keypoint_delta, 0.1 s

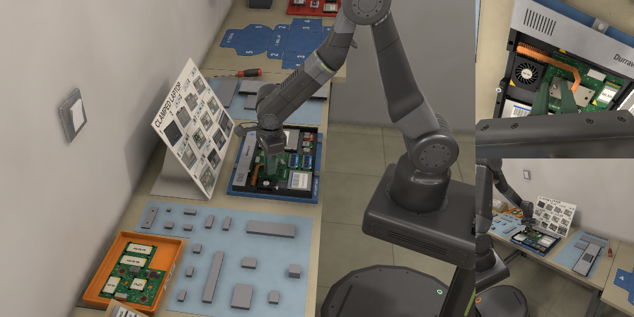R 71 899 1137, 0 100 0, -28 0 96, 17. Base. Camera 1744, -1 60 80, 100 2 0

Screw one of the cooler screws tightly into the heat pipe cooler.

R499498500515501509485501491 B500500500
